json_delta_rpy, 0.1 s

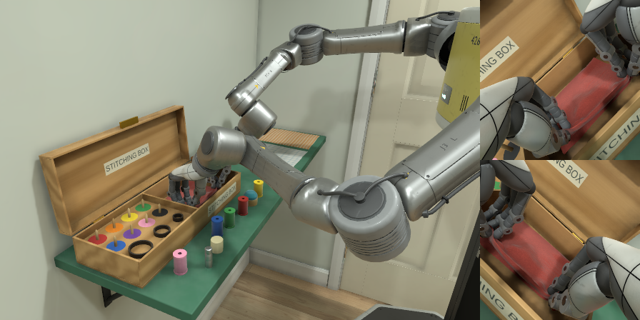R 701 -23 33, 5 0 -100, 100 -7 5, 0, tips 17 40 134, 25 53 135, 6 55 135, -11 56 131. L 735 116 33, 5 -3 -100, -88 46 -5, 0, tips 18 -46 133, 25 -61 135, 6 -60 134, -11 -59 131. Base. Camera 490 875 498, 14 -91 -39, -99 -17 3

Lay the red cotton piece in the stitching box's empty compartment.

{"right": {"position": {"x": 0.5, "y": -0.2, "z": 0.0}, "grip": 0.06, "index": {"index_x": -0.2, "index_y": 3.3, "index_z": 0.3}}, "left": {"grip": 0.06, "thumb": {"thumb_x": 0.2, "thumb_y": 1.3, "thumb_z": 0.0}}}
